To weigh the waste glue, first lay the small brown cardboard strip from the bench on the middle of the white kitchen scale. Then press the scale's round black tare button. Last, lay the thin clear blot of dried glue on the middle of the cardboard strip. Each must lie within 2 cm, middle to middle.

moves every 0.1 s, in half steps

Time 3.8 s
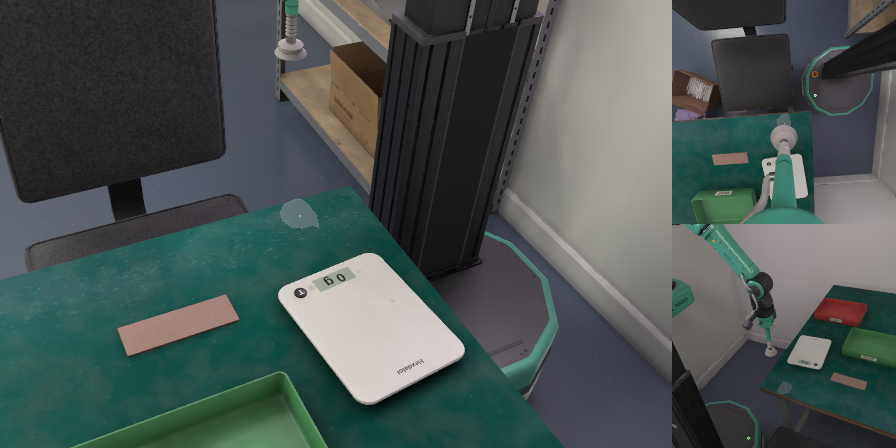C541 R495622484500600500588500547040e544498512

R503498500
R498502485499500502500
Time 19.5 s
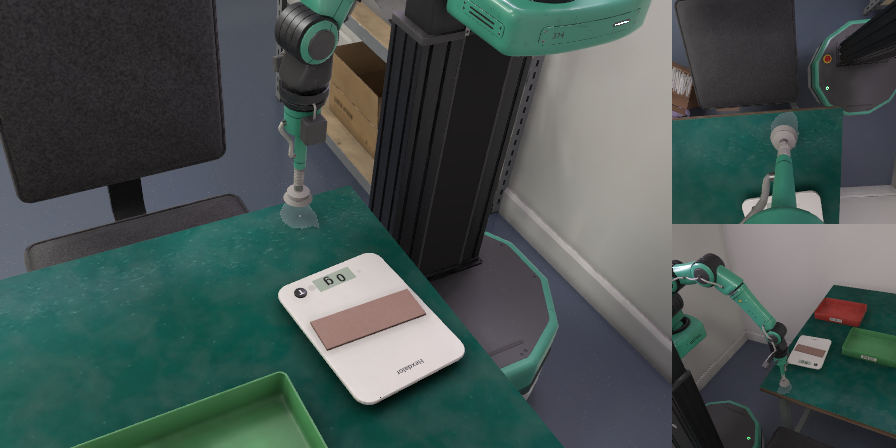C541 R500677472499600499589502546040e544550504

R503518500
R504534498
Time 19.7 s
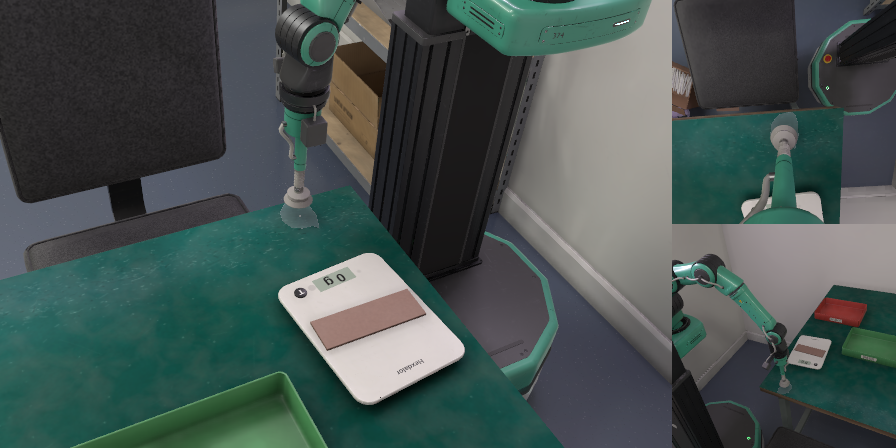C541 R500679472499600499589502546040e543551504

R504538498
R501532498
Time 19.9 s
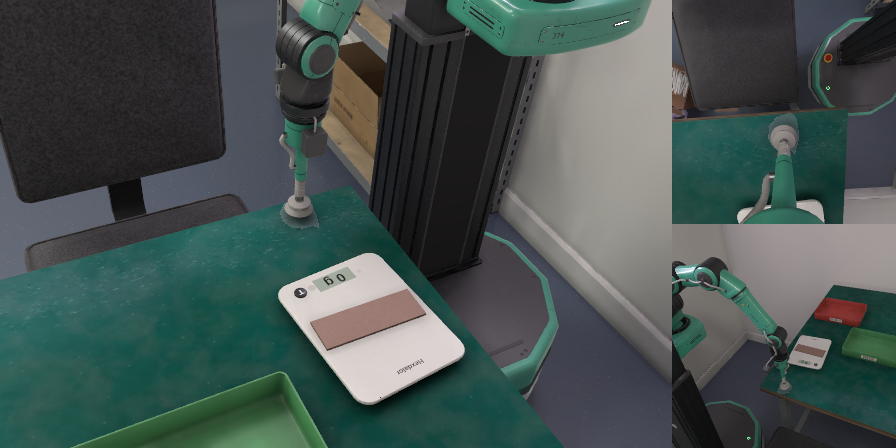C541 R500683471499600499589501546040e542554503

R500524500
R500518500
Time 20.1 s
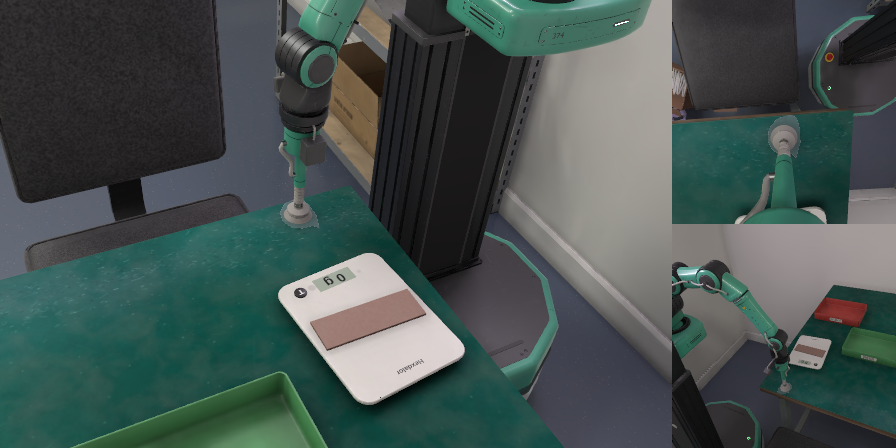C541 R500686471499600499589502546040e541556502

R502510501
hold
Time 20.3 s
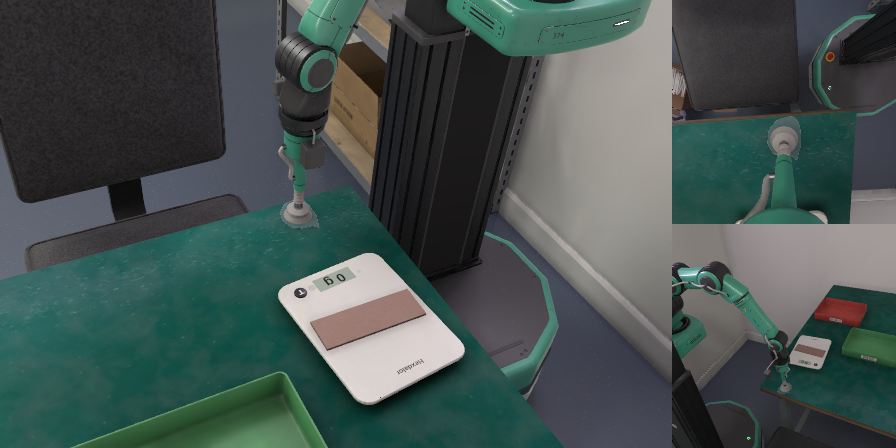C541 R500687471499600499589502546040e541557502

R502500501500500500460
hold
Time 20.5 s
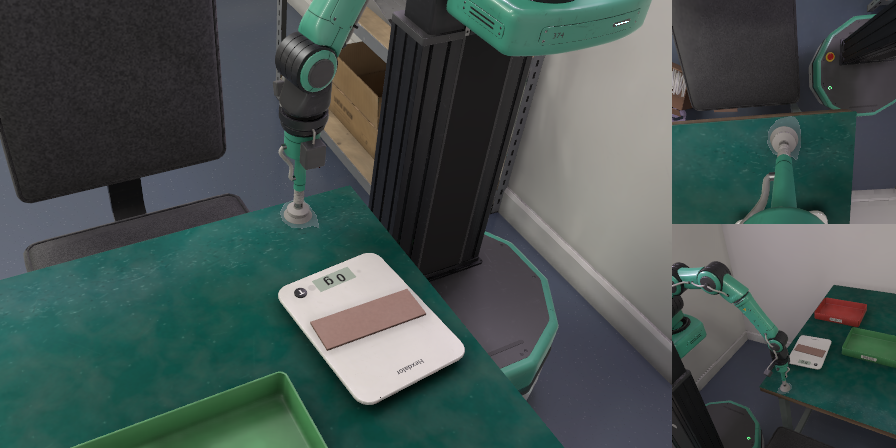C541 R500687471499600499589502546040e541557502

hold
hold
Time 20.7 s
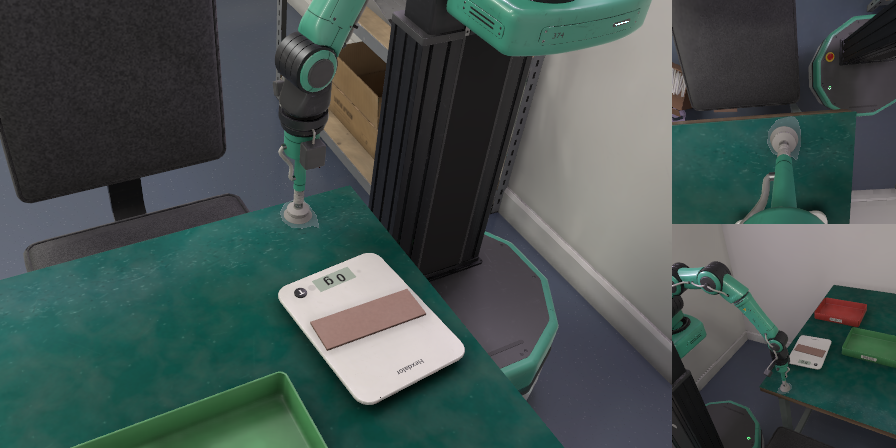C541 R500687471499600499589502546000e541557502

hold
hold
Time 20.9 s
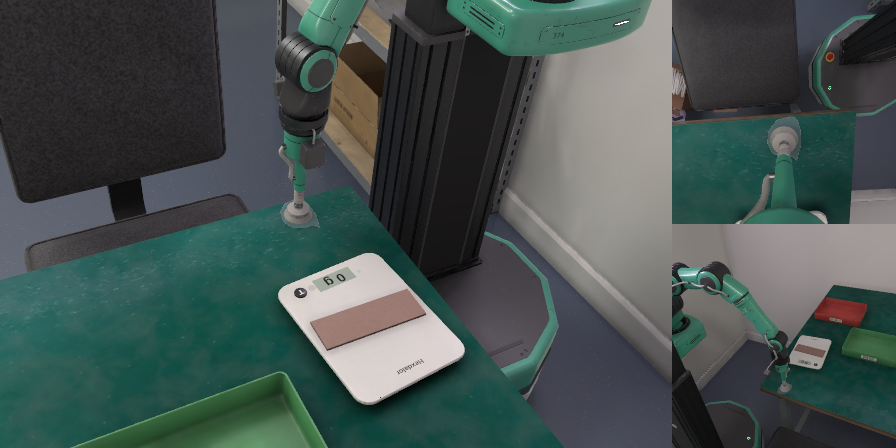C541 R500687471499600499589502546000e541557502

hold
hold
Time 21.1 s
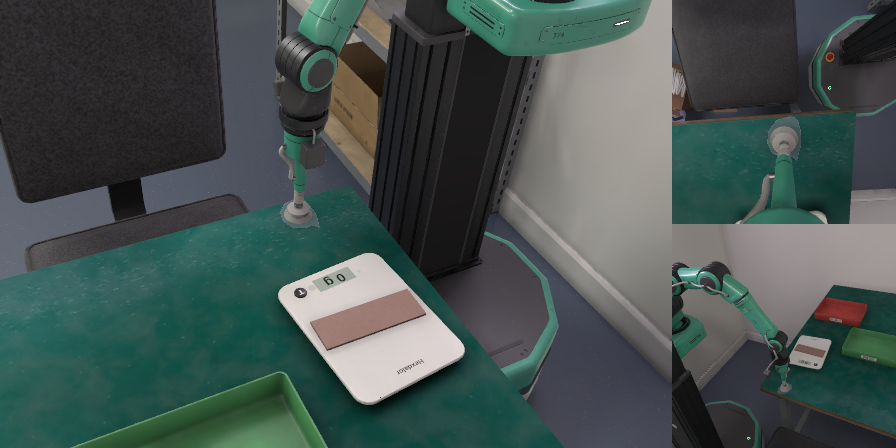C541 R500687471499600499589502546000e541557502

R504476495
R506448487
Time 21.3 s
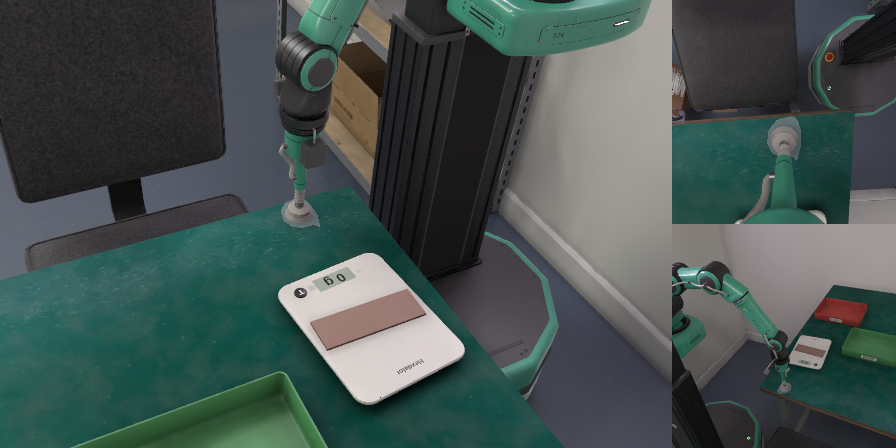C541 R500685471499600499589502546000e542556502

R513428467
R525426447
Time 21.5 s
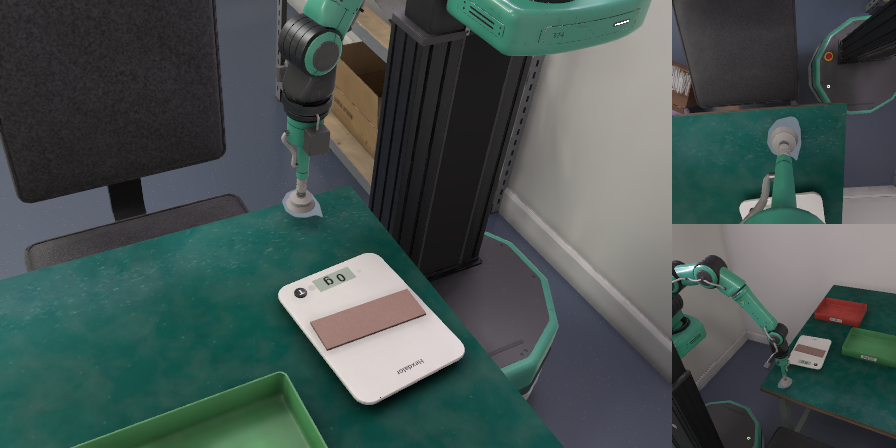C541 R501678468498600498589502546000e545551502

R533444426
R539466410
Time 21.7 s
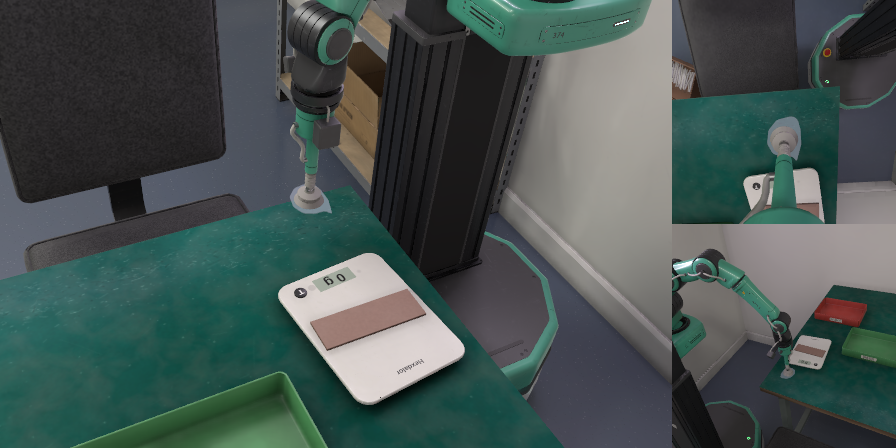C541 R505671460498600499589502546000e548548500

R545486404
R545496401
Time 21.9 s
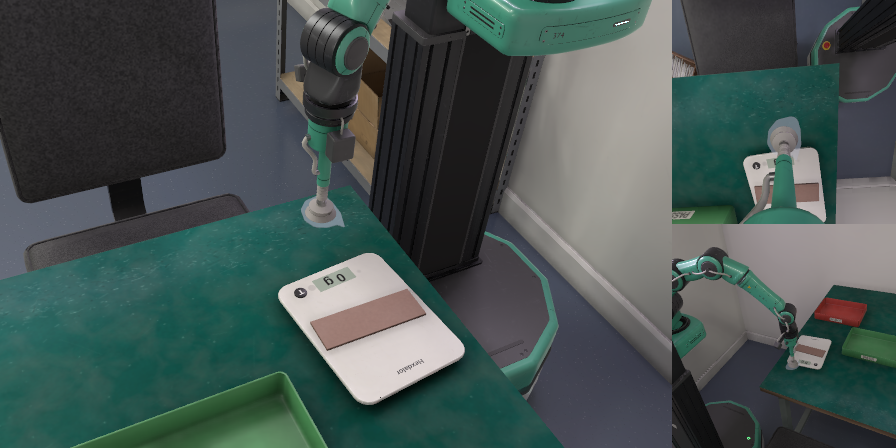C541 R509669450498600499589502546000e551550494

R545502404
R543502402
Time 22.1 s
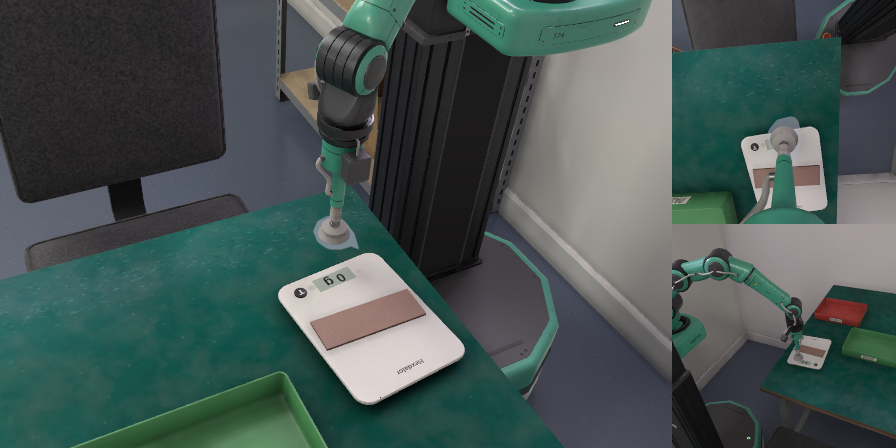C541 R514669439498600499589502546000e554553489

R543510402
R542522407
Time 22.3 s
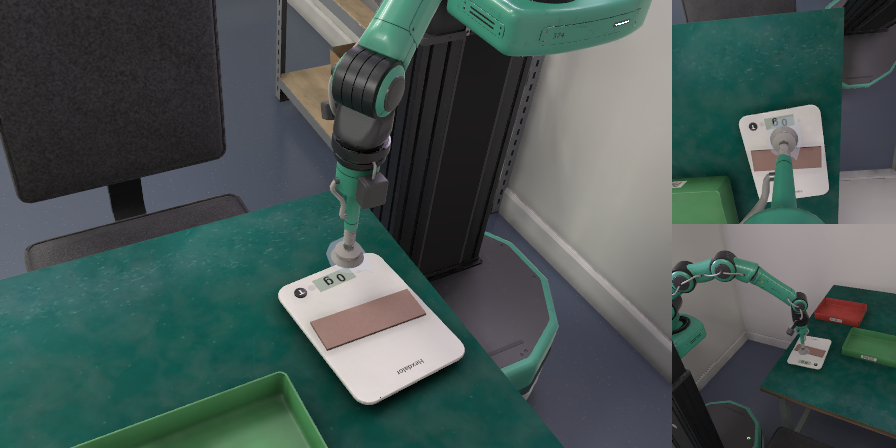C541 R517670431498600499589502546000e556558484

R535532424
R525536445
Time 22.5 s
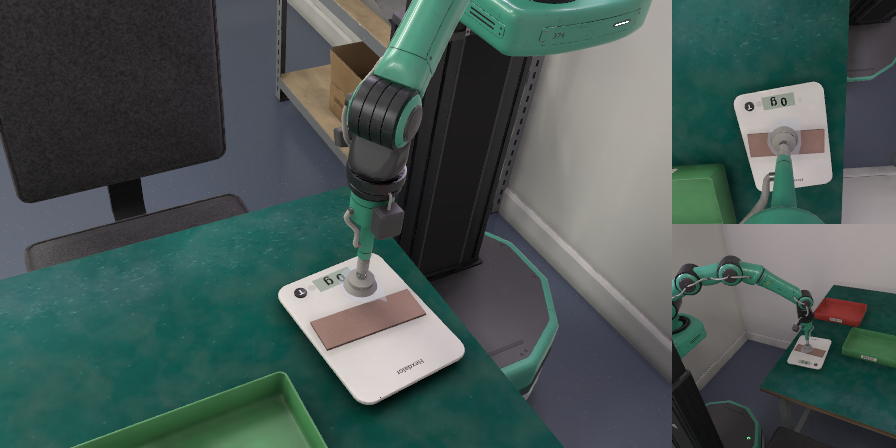C541 R522673421498600500589502546000e558565478

R516532466
R509526481
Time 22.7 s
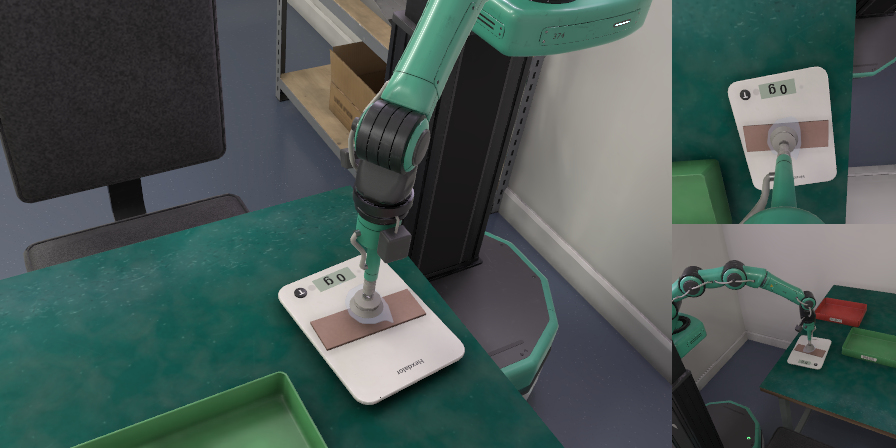C541 R524677416499600499589502546000e558570476

R504514493
R501504498
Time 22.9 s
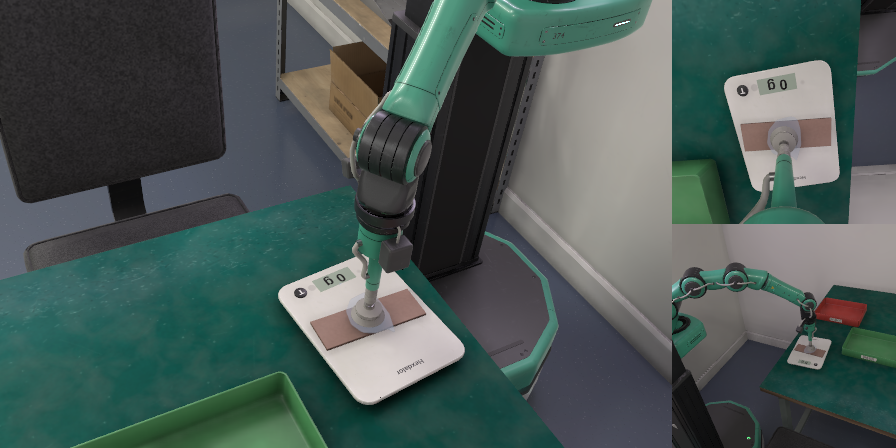C541 R525679414498600499589502546000e558572475

hold
hold
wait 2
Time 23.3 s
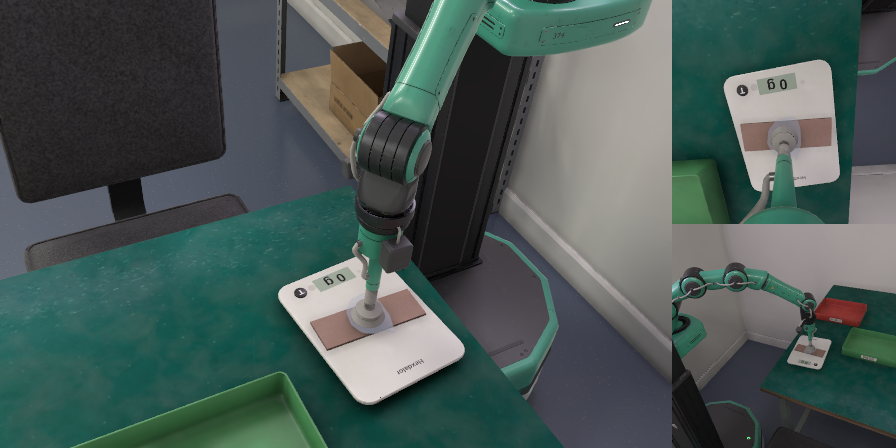C541 R525679414498600499589502546000e558572475

R502498504
hold
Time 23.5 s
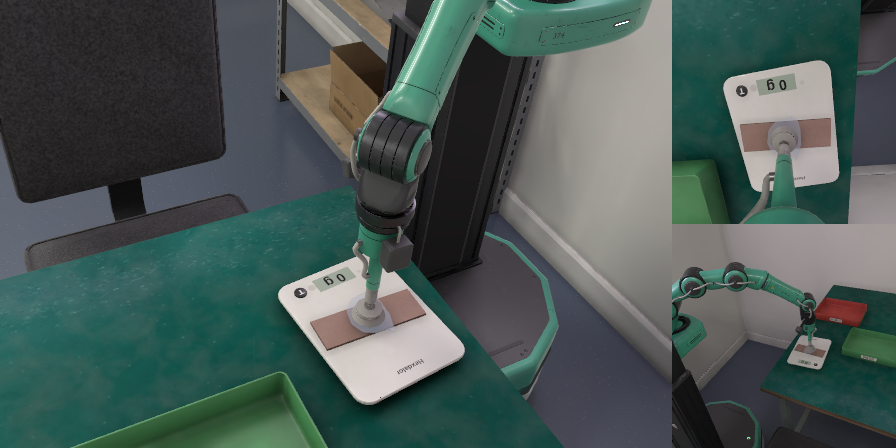C541 R525679414498600499589502546000e558571475

hold
hold
R500500500
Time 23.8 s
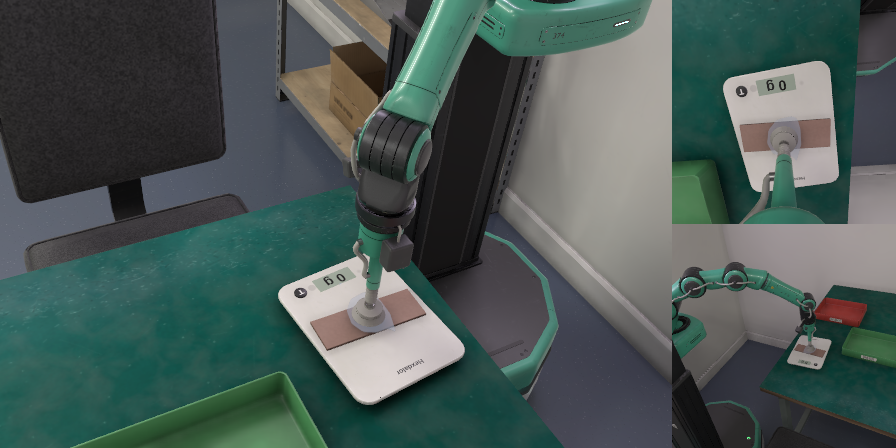C541 R525679414498600499589502546000e558571476

R500506500
R500510500
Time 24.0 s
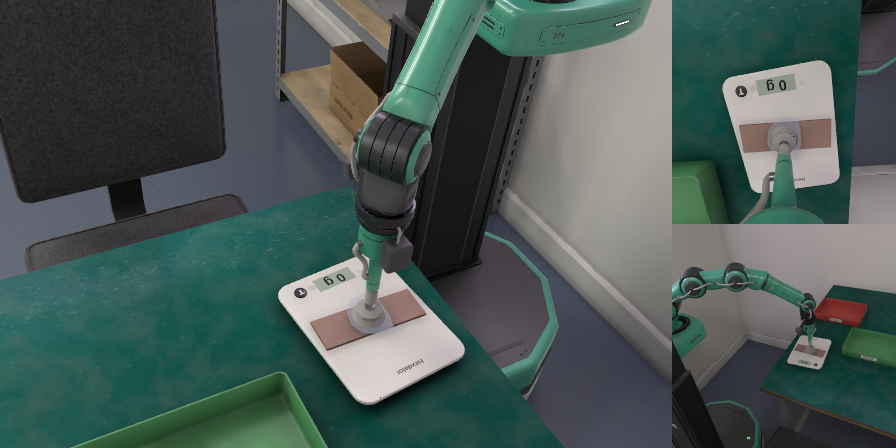C541 R525680414499600499589502546000e558572475

R500512500
R500510500
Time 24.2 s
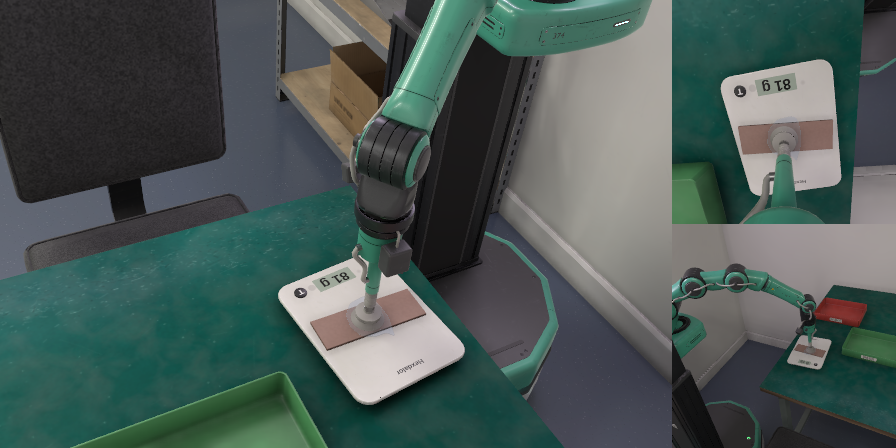C541 R525681414498600499589502546000e558573475

R502510501
R502498501
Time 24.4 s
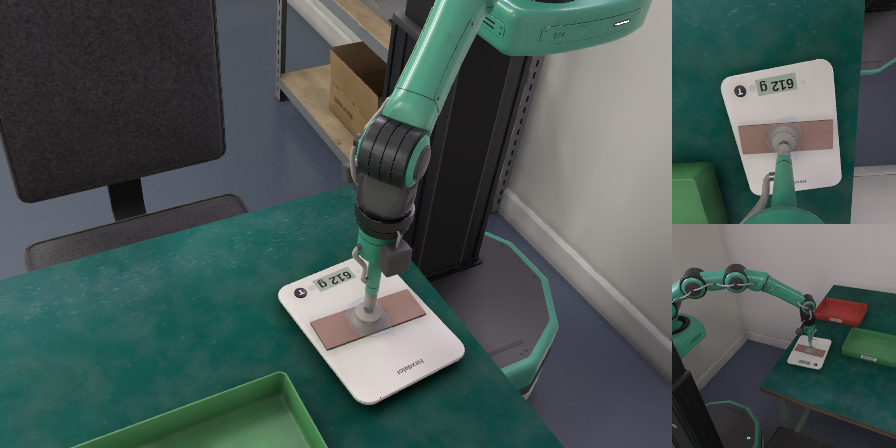C541 R525681414498600498589502546000e558573475

hold
hold
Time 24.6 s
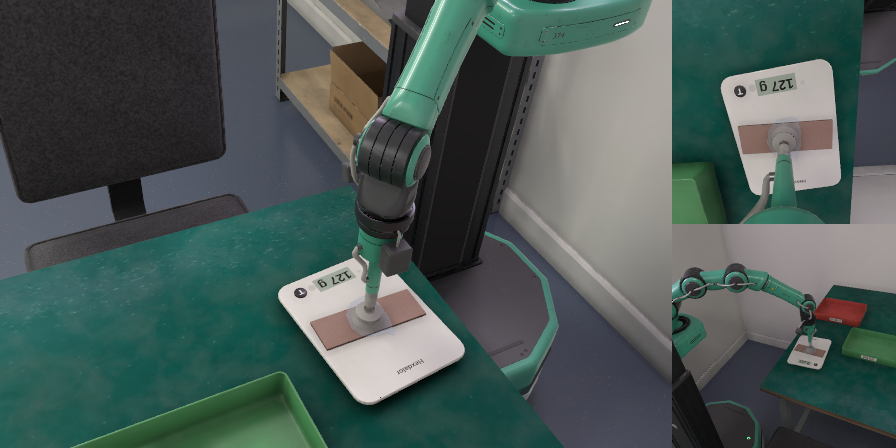C541 R525681414498600499589502546000e558573475

hold
hold
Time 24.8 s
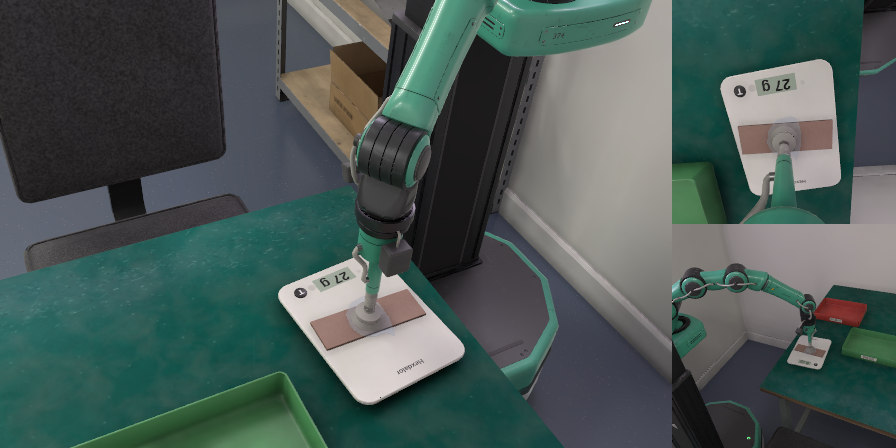C541 R525681414498600499589502546000e558573475

hold
R500500500500500500530
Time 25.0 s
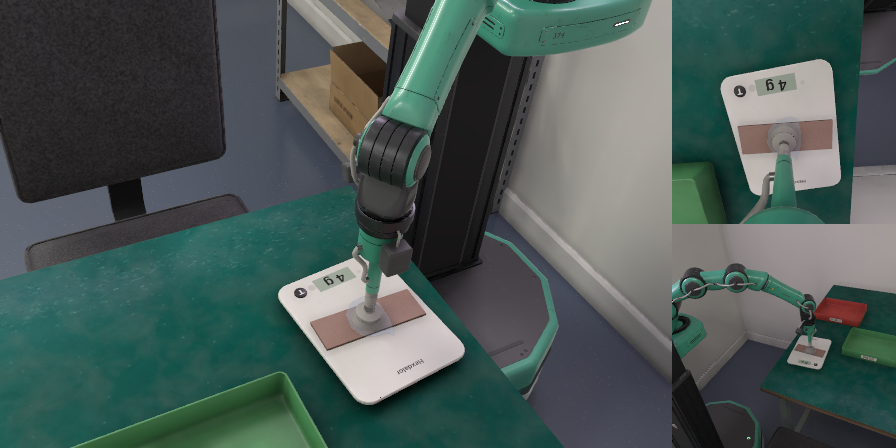C541 R525681414498600499589502546000e558573475

hold
hold
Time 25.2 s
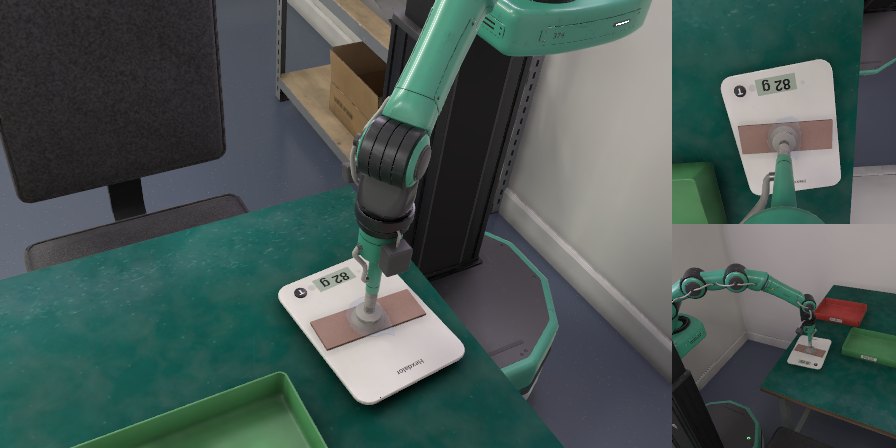C541 R525681414498600499589502546040e558573475

hold
hold
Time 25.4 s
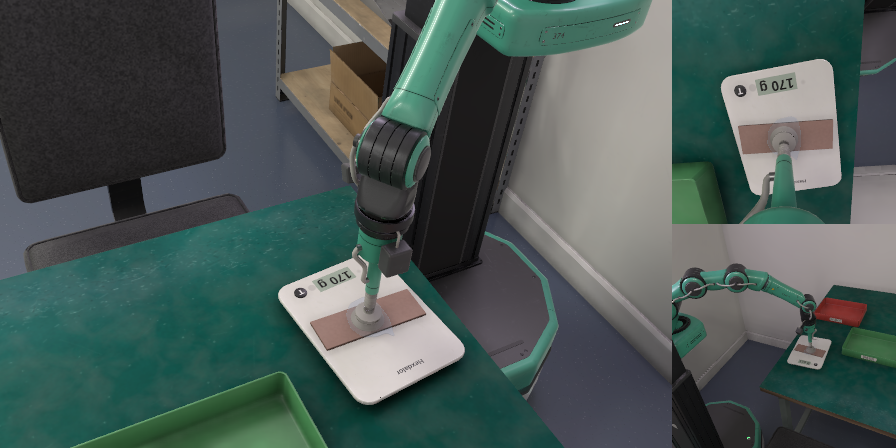C541 R525681414498600499589502546040e558573475

hold
R502480501
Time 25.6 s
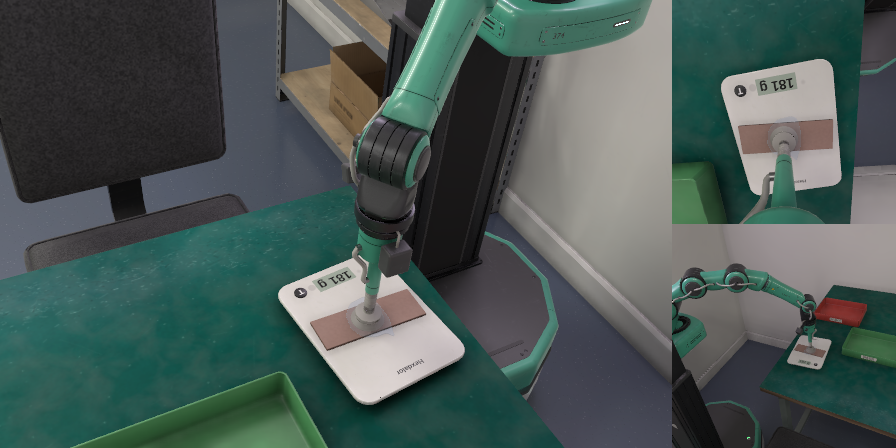C541 R525681414499600499589502546040e558573475

R502458504
R506440511
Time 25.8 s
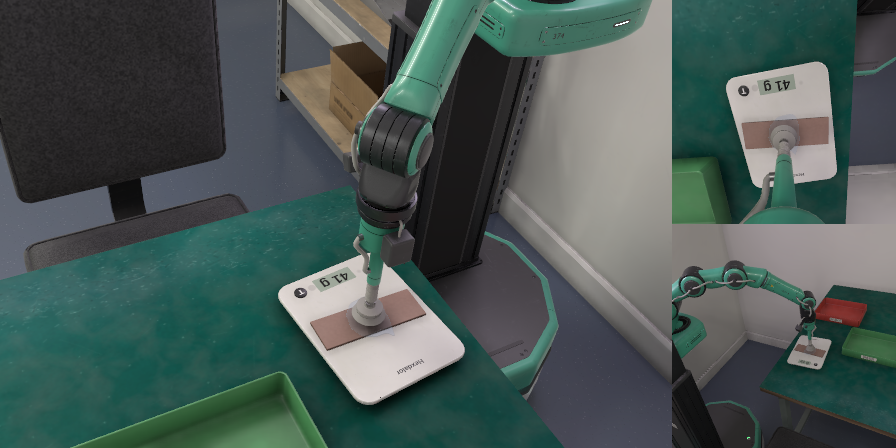C541 R525676414498600499589502546040e559569476

R511432521
R514424523
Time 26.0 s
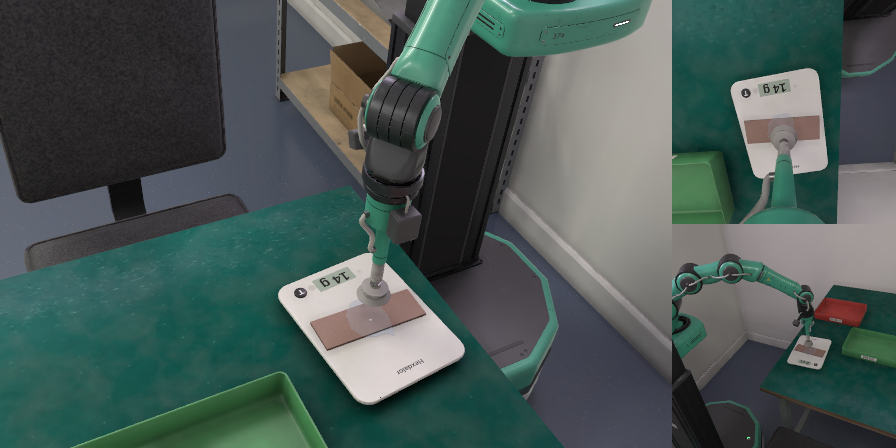C541 R526668417498600498589502546040e560562478

R514424526
R513434522
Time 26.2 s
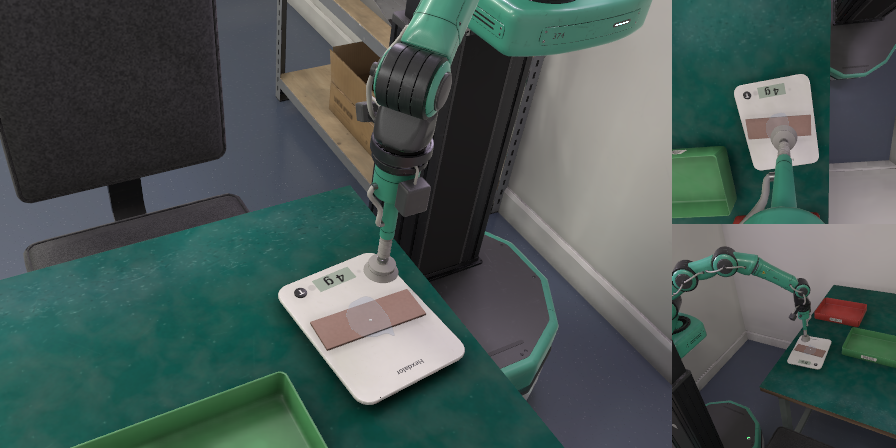C541 R528660419498600498589503546040e562555481

R510450519
R506472511
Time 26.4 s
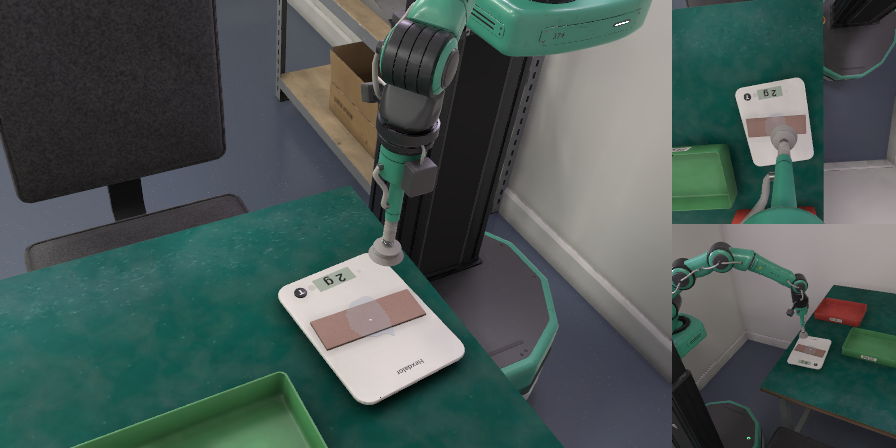C541 R529655421498600498589502546040e563550483

hold
hold
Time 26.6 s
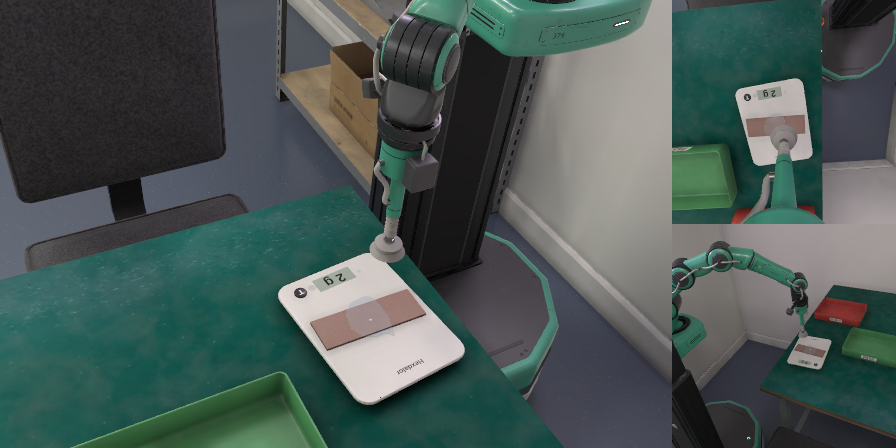C541 R529655421498600499589502546040e563550484

hold
hold
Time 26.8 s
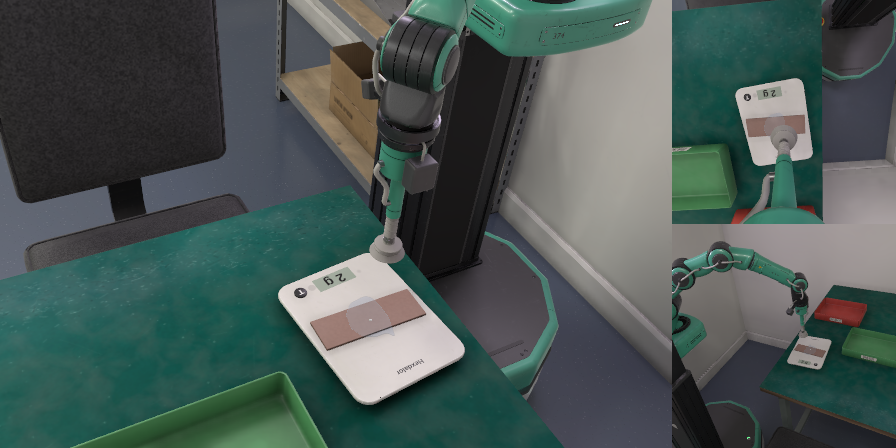C541 R529655421498600499589502546040e563550484

hold
hold
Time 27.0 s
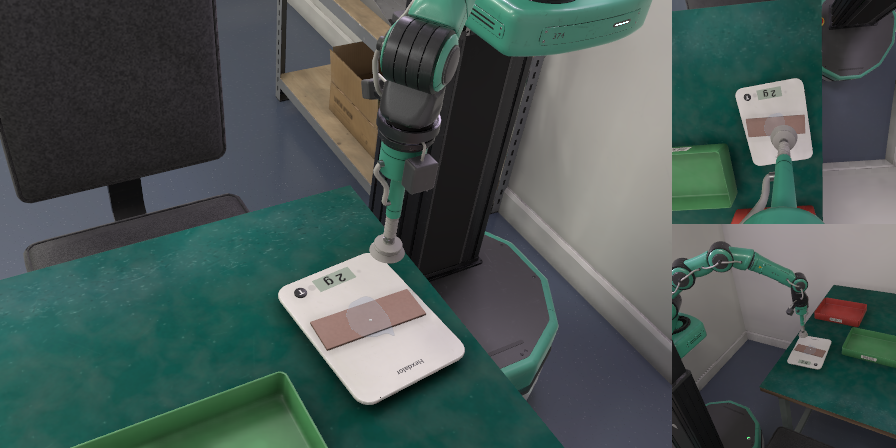C541 R529655421499600499589502546040e563550484

hold
hold
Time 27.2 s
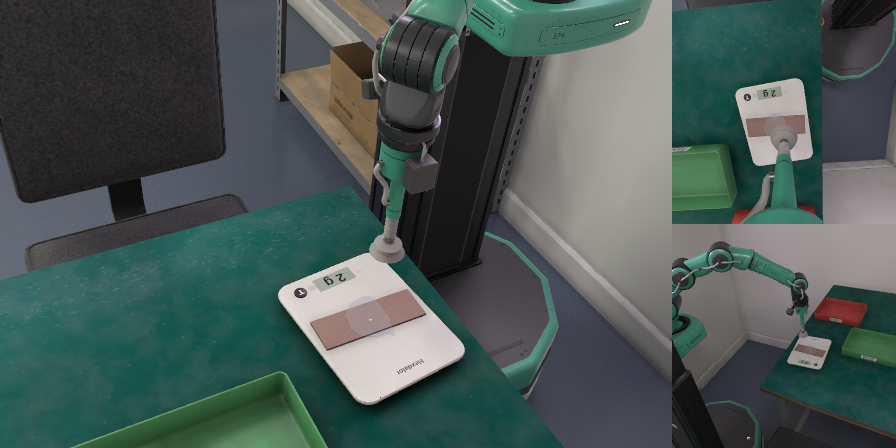C541 R529655421499600499589502546040e563550484

hold
hold
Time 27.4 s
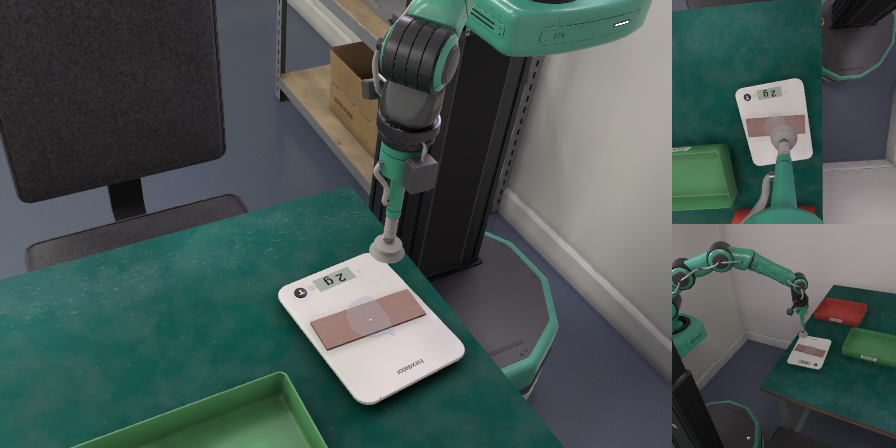C541 R529655421499600499589502546040e563550484

done
